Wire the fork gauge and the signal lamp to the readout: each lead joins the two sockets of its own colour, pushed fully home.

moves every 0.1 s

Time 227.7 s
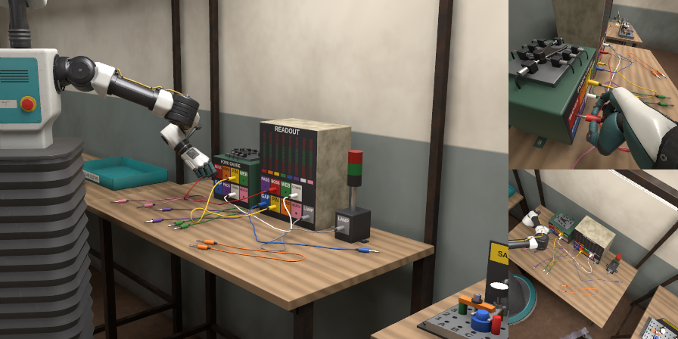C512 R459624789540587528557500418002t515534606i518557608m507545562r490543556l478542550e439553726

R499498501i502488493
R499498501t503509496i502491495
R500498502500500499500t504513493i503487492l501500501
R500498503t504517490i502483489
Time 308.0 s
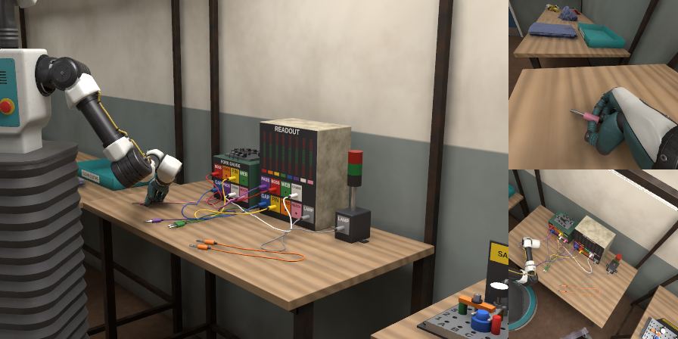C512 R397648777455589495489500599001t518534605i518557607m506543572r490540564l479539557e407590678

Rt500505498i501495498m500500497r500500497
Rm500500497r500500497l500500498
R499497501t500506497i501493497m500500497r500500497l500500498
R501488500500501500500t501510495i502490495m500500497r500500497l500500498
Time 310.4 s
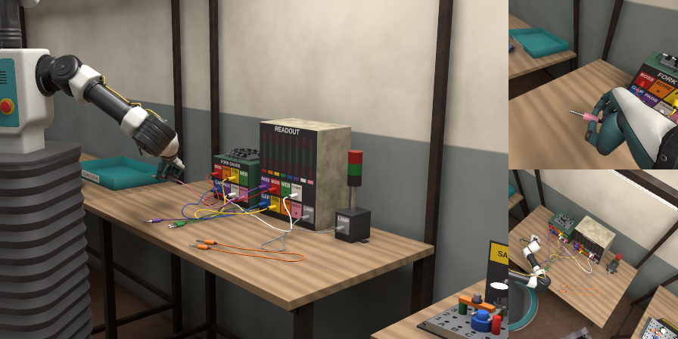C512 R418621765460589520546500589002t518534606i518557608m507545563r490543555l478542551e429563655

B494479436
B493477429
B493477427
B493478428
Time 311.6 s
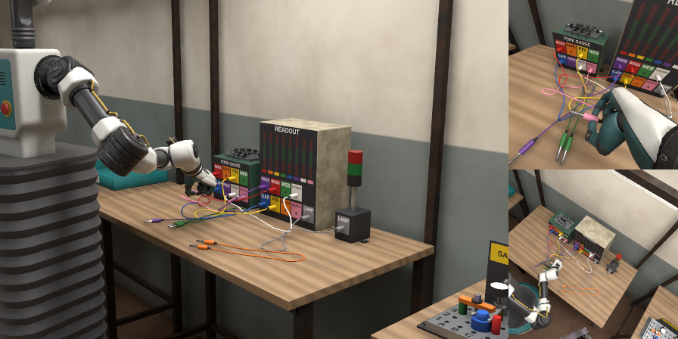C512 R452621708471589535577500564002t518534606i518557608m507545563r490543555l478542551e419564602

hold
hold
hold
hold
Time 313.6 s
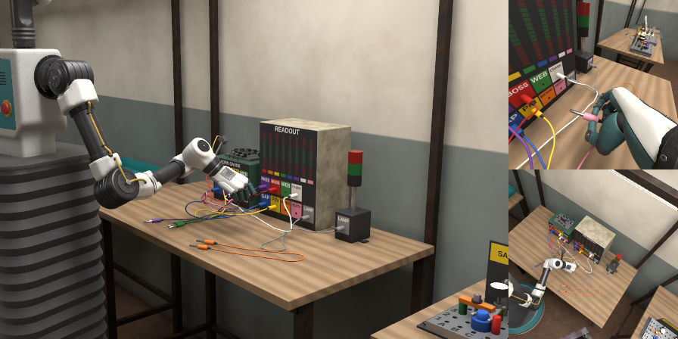C512 R493622699530587539579500439001t518534606i520557607m507545563r490543555l478542551e405596637

R546528483499520500500
R545531495499512500500
R544530508500506499500
R539526515500503499500
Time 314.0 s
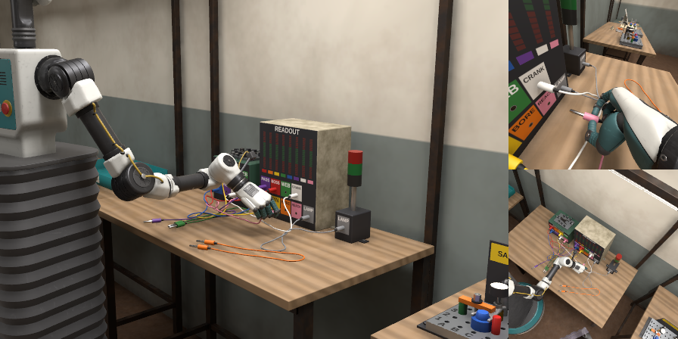C512 R513635696537587532565500424001t518534606i520557607m507545563r490543555l478542551e413595652

R532520517
R523512516
R515505512
R507501506
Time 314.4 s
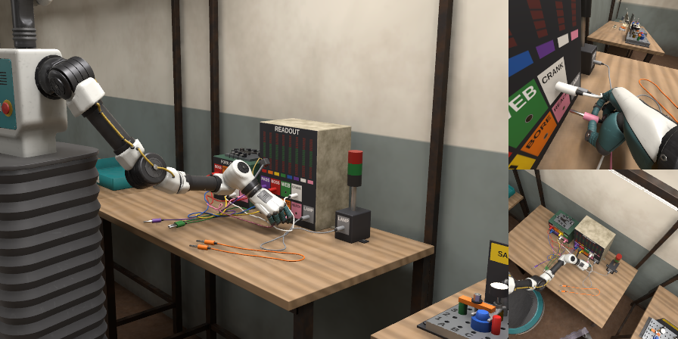C512 R524642702538587531564500423001t518534606i520557607m507545563r490543555l478542551e419590667

R503499502t501513494i501487493
Rt501511495i501489494m500500499
R499498501t501508496i500492496
Rt501508496
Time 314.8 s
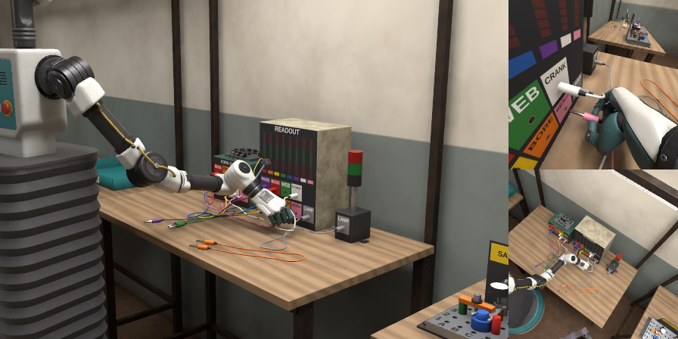C512 R525642703538587532564500423002t518534606i519557608m507545562r490543555l478542551e420590668

hold
hold
Rm500500501
hold
R498497498
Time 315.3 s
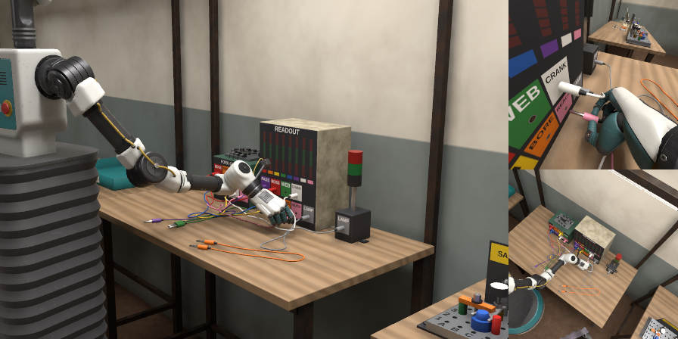C512 R525642703538587532564500423002t518534606i520557608m507545563r490543555l478542551e420590668

R498496498
hold
hold
hold
R500498501
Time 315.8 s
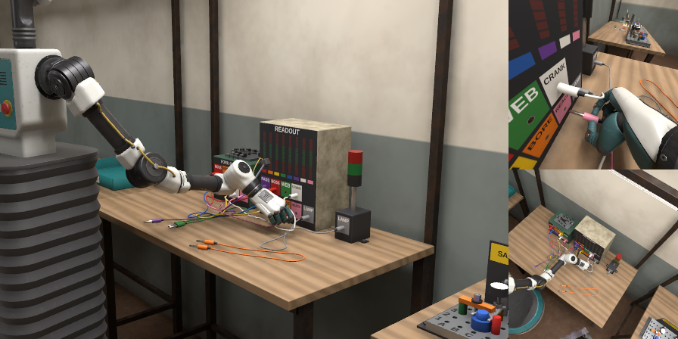C512 R525642702538587532564500423002t518534606i520557608m507545563r490543555l478542551e420590667

R502498502
R503498503
R503498503
R503498504
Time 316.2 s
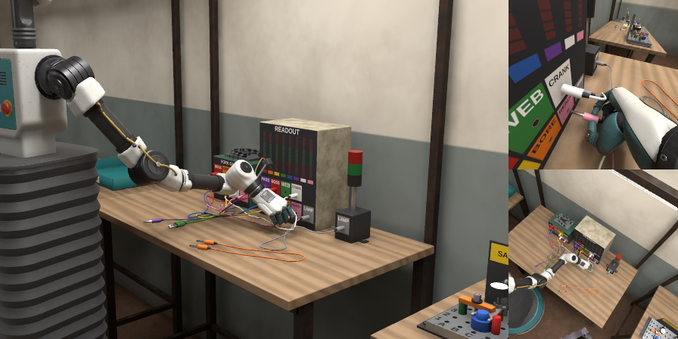C512 R527642703538587532564500423002t518534606i520557608m507545563r490543555l478542551e421589670

R501496503
R499495502t501509496i501491495
R499493503t501511495i501489494
R499493503t501513494i501487493
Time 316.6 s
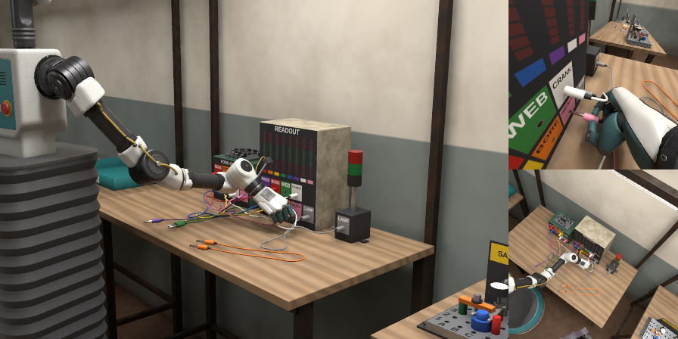C512 R527641704538587531564500423002t517534606i519557608m507545563r490543555l478542551e421588670

R499493503t502514493i503486492
R499494504500499500500t502516492i502485491
R501495504t503517490i501483489
R502497504t502514493i503486492
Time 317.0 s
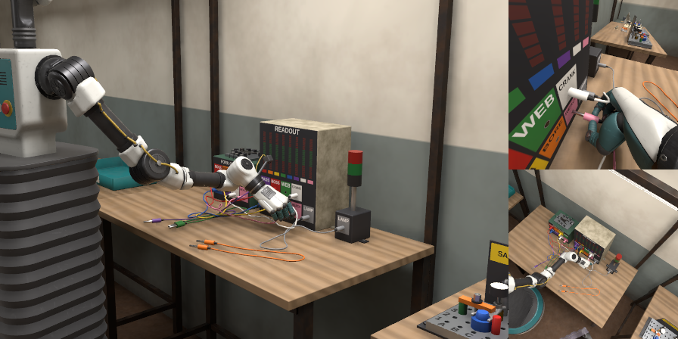C512 R527640705538587532564500424001t517534606i518557608m507545563r490544555l478542551e422588671

Rt502515492i503486491
R500498501t502513493i503487492
Rt502515492i503485491
Rt502516491i503484490
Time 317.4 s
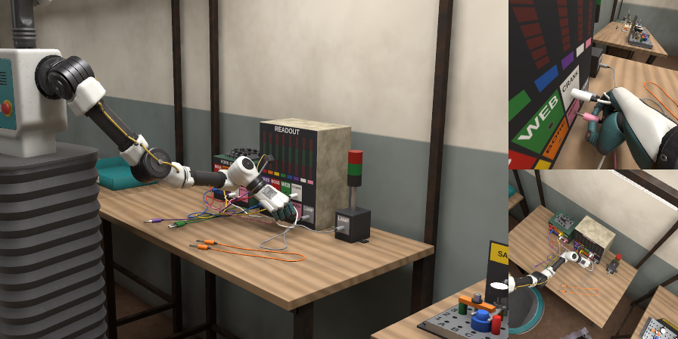C512 R528640706538587532564500424001t517534606i519557608m507545563r490543555l478542551e422587672

hold
R499498501t503523485i505478484r500500501
R500497503501501499500t504527481i505475479
R501497505502502497500i506474479
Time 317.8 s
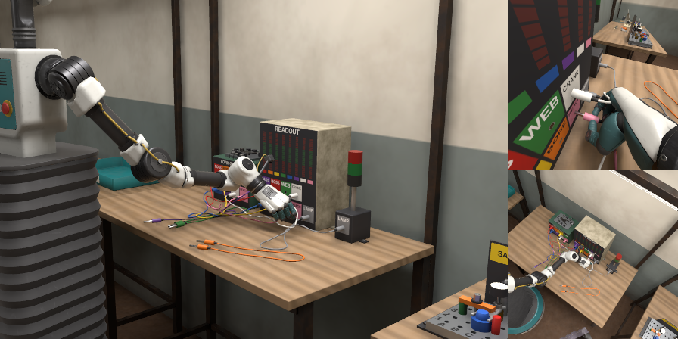C512 R528640706538587532564500423001t517535606i518557608m507545563r490543556l478542551e422587673

R503497506503502496500
R505497508504502495500t504527481r500500499
R508496511504503494500
R510496513504503494500
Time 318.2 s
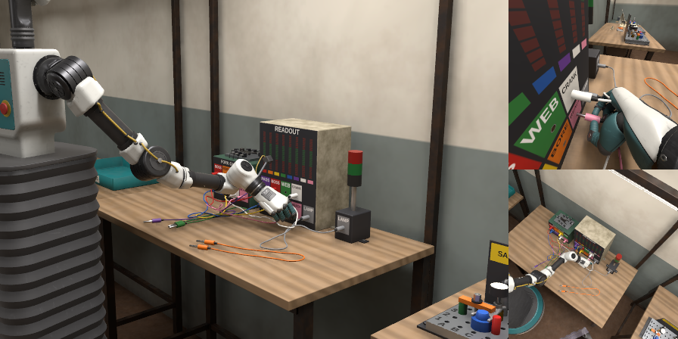C512 R529640707546582534560500420000t514536605i518557608m507545563r490543556l478542551e422586675

R512496515503501496500
R513496517502500497500
R515496518
R515496518
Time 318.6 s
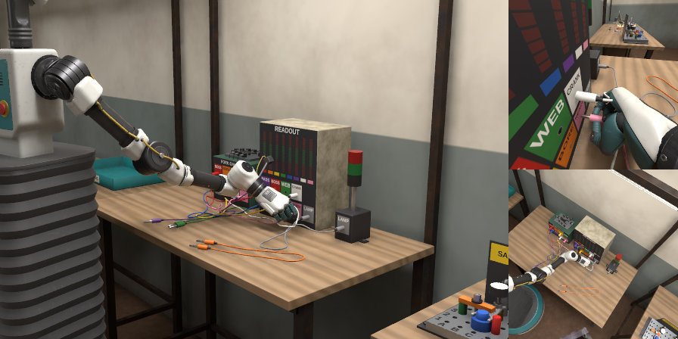C512 R531640709549580534558499418000t510537604i518557607m507545562r490543556l478542551e424583679

R513495518
R513495518
R512495517501498499500
R511495517
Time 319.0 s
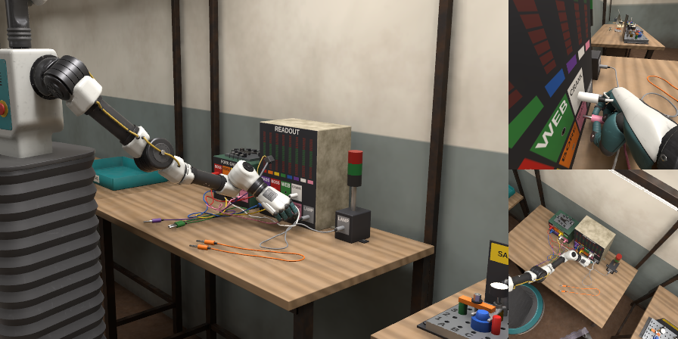C512 R532640709549580534558499418000t510537604i518557607m507546561r490544555l478542551e426582681

hold
R511495517501498500500
hold
R508494516501500499500
R503494514501503499500
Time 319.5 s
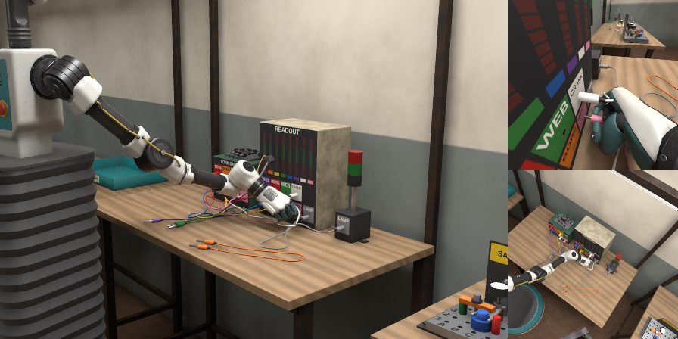C512 R532640709549580534557500418000t510537604i518557608m507546562r490544555l478542551e425582681

R502494514500503500500
R503494514500501500500
R505494516
R507494518
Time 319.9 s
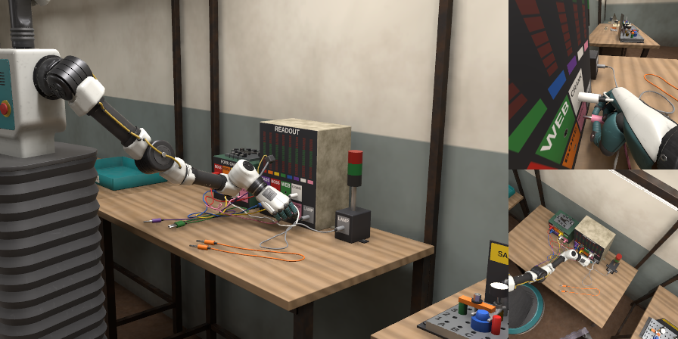C512 R532640709550580532554500416000t510537604i518557608m507546562r490544556l478542551e425583681

R509494520
R511494521
R511494521
hold
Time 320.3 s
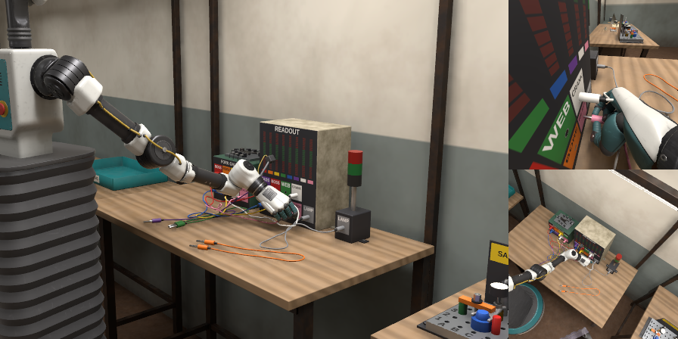C512 R532640710551580532553500415000t510537604i518557608m507546562r490544555l478542551e426579684

hold
R510494520
R503502504500500500500
hold
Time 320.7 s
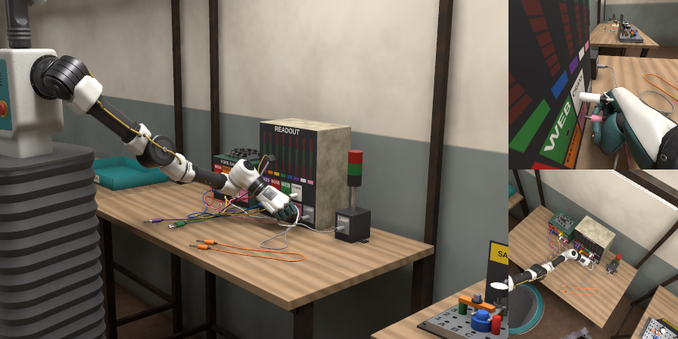C512 R532639710551580532553500415000t510537604i518558608m507546562r490544555l478542551e426581683

hold
hold
hold
R501499503499497502500t510524485i506475482
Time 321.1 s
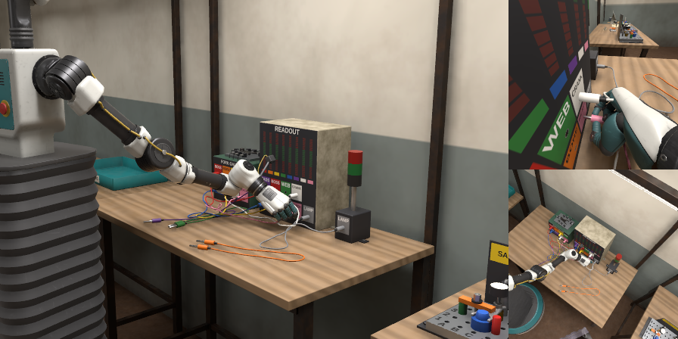C512 R532640709551580532553500415000t510537604i518557608m507546561r490544555l478542551e426582682

R497497500498495503500t510520488i505478485m500499501
R497497499497494503500t509518490i505480487
R497497500497494503500t508517491i504482488
R497496500497494503500t507515492i504483489
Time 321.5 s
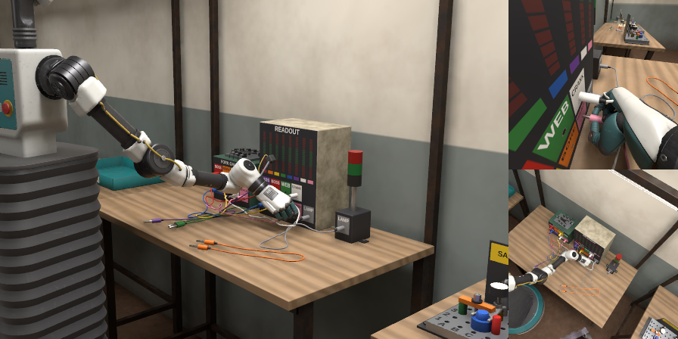C512 R531640709545583533559500420000t513536605i518557608m507545562r490543555l478542551e424585677

R498496500497494503500i503484490
R498497499498496502500t505514493
R498497499498498502500i503485491
hold
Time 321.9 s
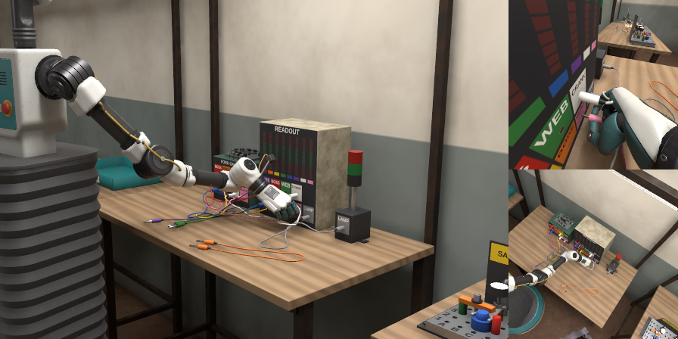C512 R531639709541584534564500423001t515535605i519557609m507545562r490543555l478542551e424585675

Rt504514494
Rt504512495i503487492
Rt504508497i502491495
Rt504506498i502492496
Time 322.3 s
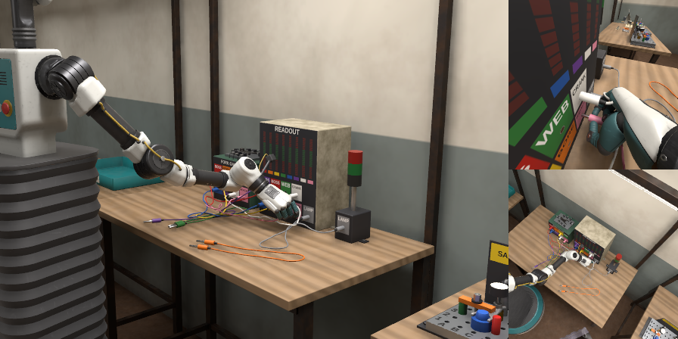C512 R531639709540585534564500423002t515534606i518557609m507545562r490543555l478542551e424585675

hold
Rt502508497i501491495
R499497499500499500500t502509496i501490494
Rt503510495i502489493
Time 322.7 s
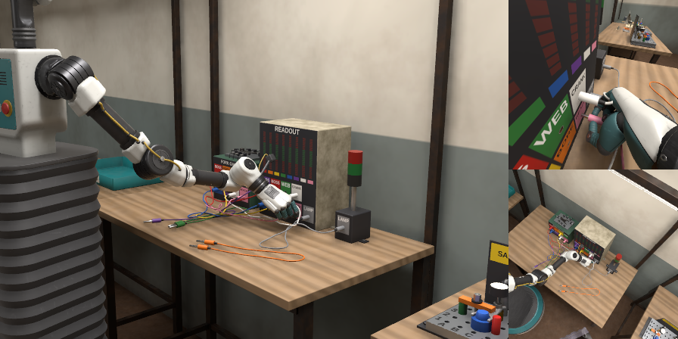C512 R531639708540585534565500424002t516534606i518557609m507545562r490543555l478542551e424585675

Rt503507497i502492495
hold
Rt502508497i501491495
R500498501t502510496i501489494
R501498502499501500500t502509496i501490494
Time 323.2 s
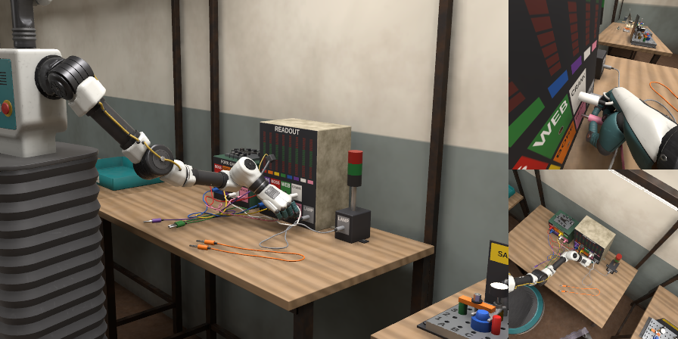C512 R531639708540585534565500424002t516534606i518557609m507545562r490543555l478542551e424585675

R502497504t503508497i502492495
R504497505t503509497i502491495
R506497506t503510496i502489494
R499498500t504511495i502488493
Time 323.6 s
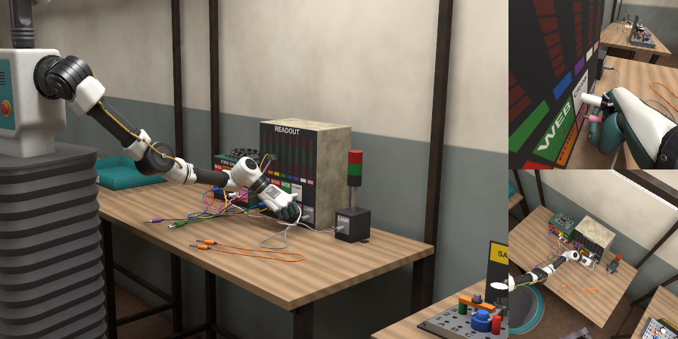C512 R532639709541585534564500423002t514534606i518557609m507545562r490543555l478542551e425583677

Rt504512495
hold
hold
hold
hold
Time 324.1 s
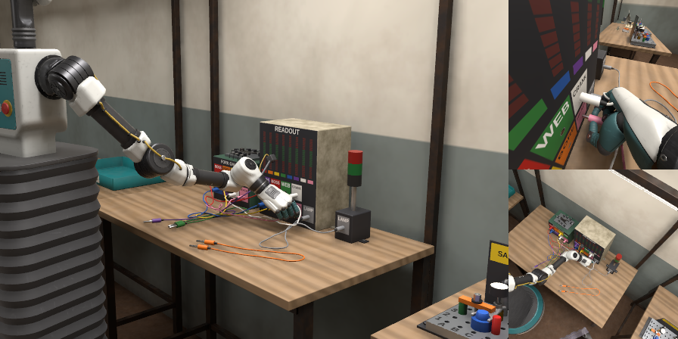C512 R531639709541585534564500423002t515534606i518557609m507545562r490543555l478542551e424585676

R499497500
R499497499t503508496i501493495m500499503r500499502l500499501
Rt502500499i500502497m500498507r500498506l501499503
Rt502495500i499509499m500501508r500499506l501498507
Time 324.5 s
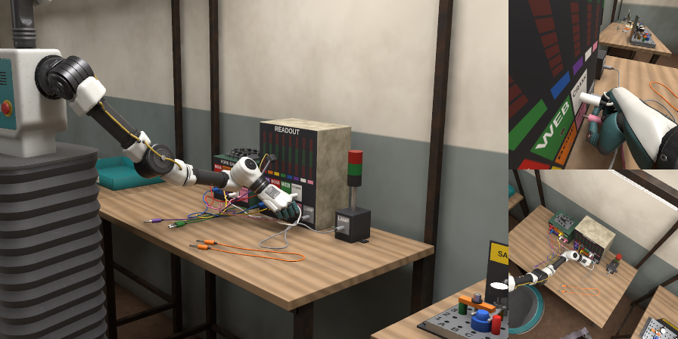C512 R531639708541585534564500423003t516533606i518559608m507543567r490542559l478541553e424585676

Rt502493501i499509499m500501506r500498508l500499504
R499498499i499508500m500500506
Ri499505500m499499505l500500502
Rt500500499
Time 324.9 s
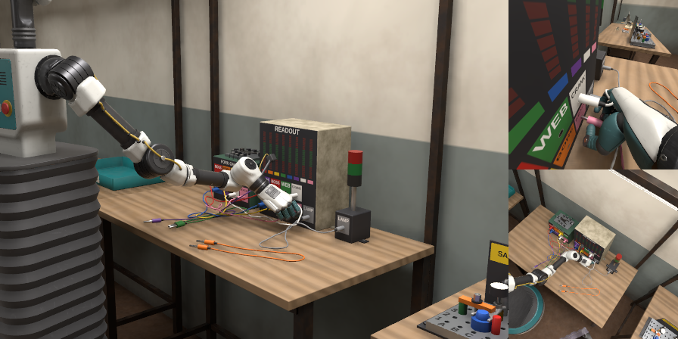C512 R531639708541585534564500423014t518527607i517568607m506544574r490540566l478540557e424585675

Rt500501499i500501500
R498499500m500500502l501500501
R494500497i500499500
R490500494
R488499493i500498500l500499501
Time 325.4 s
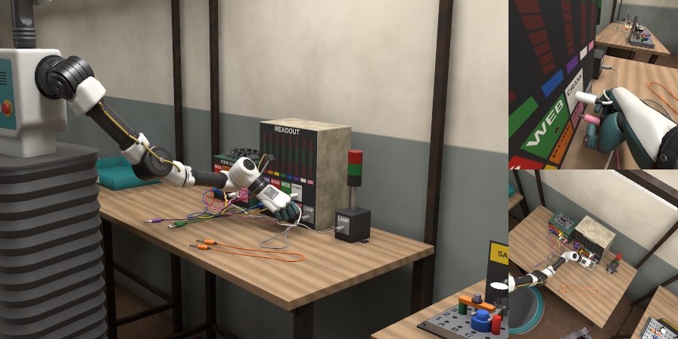C512 R530639707541585534564500423013t518528606i517568608m506543576r490540566l479540559e423587673

R489498494i500498500m500500499
R493498496500499500500
hold
hold
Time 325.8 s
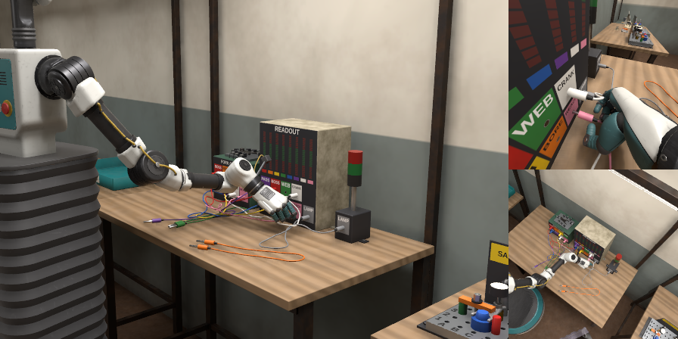C512 R527639705540585534565500424012t518528606i517567608m506543575r490540566l479539560e421589670

hold
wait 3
R499498501
hold
hold
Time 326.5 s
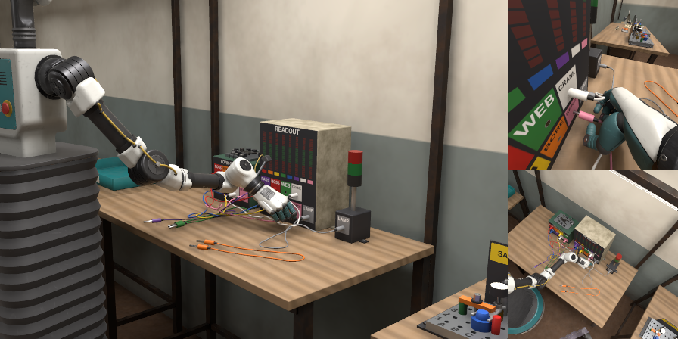C512 R527639706540585534565500424012t518528606i517567608m506543575r490540566l479539560e421589670

hold
Rt500504500i501495500
hold
Ri501495500
Rt500502500i500495500
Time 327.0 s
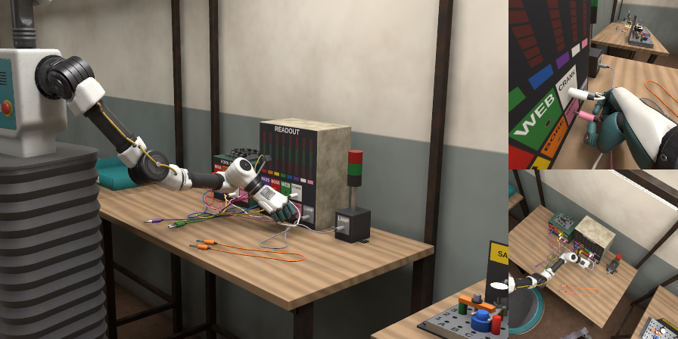C512 R527639706540585534565500424007t518531606i518563608m506543575r490540566l479539560e421589670

Ri500495500
Rt500502500i500495500
Rt500499499i500498499
Rt501512494i502488493m500500498r500500498l500501499
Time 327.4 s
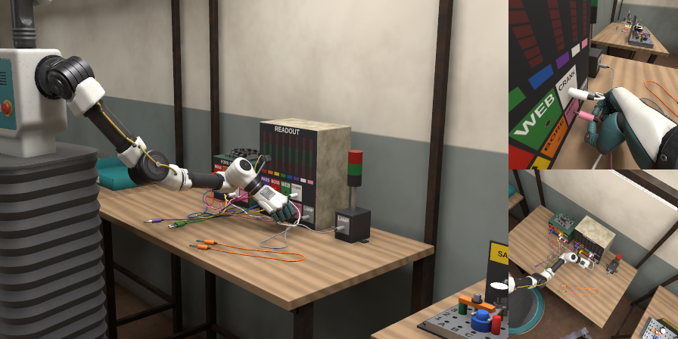C512 R527639706540585534565500424003t518532606i518558608m506543575r490540566l479539560e421589670

Rt503522487i505479485m500500497r500500497l501500497
Rt504527483i506476481m500500497r500500497l501501497
Rm500500497r500500497
Rt504526482i506475481m500500497r500500497l501500498
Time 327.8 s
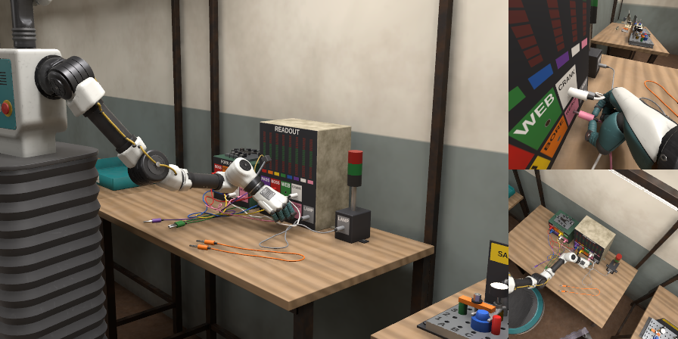C512 R527639706540585534565500424000t518535606i518557608m506543571r490540563l479540556e421589670

Ri506475480m500500497r500500497l500500498
Rm500500497r500500497l500500498
hold
Rm500500497r500501497l500501498
hold
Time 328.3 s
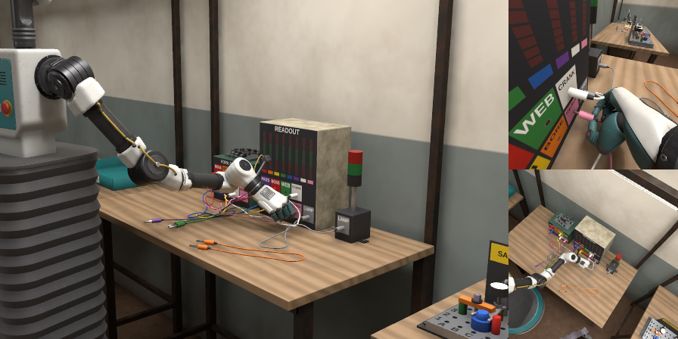C512 R527639706540585534565500424000t517536606i518557608m506543566r490540558l478540553e421589670

Rm500500497l500501498
hold
Rm500501498r500501499l500501499
hold
R500498501
R502498503501501499500m500501500r499502499
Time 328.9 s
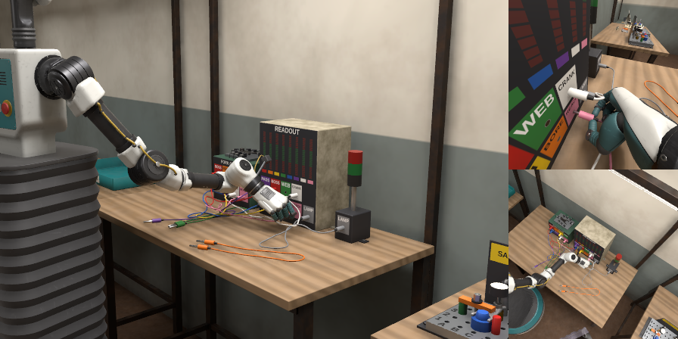C512 R527639706540585534565500424000t517536606i518557608m506544563r490542556l478542551e421589670

R504498506502502498500
R507498509502502497500
R508498510502502497500
R510498512503501497500
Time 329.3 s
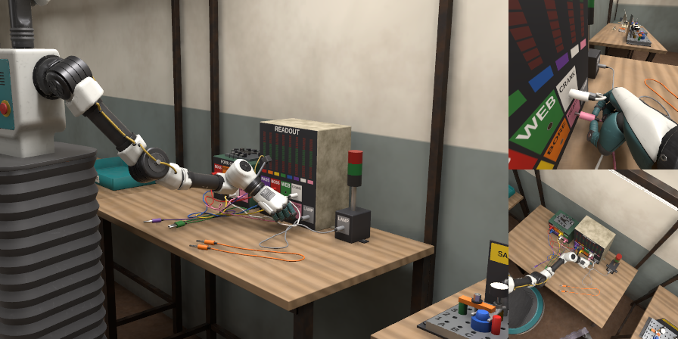C512 R528640706544583534562500421000t515536605i518557608m506545563r489543556l478542551e422587673

R511498513503500497500
R510497513502500498500
hold
hold
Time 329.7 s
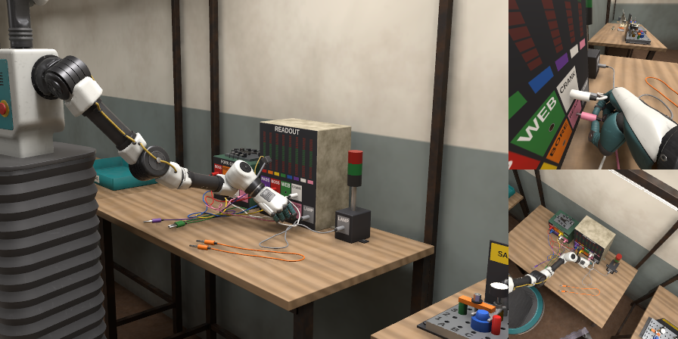C512 R529640707546582535561500421000t513536604i518558607m506545563r489543556l478542551e422586675

hold
R510496512
R510496514
hold
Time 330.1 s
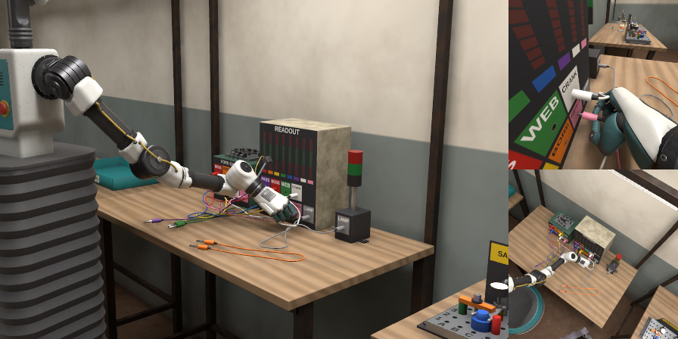C512 R529640708546582535561500420000t512537603i518558607m506545563r489543556l478542551e423586676

R510495513t509523486i506474482
hold
R509495512
hold
R510495513
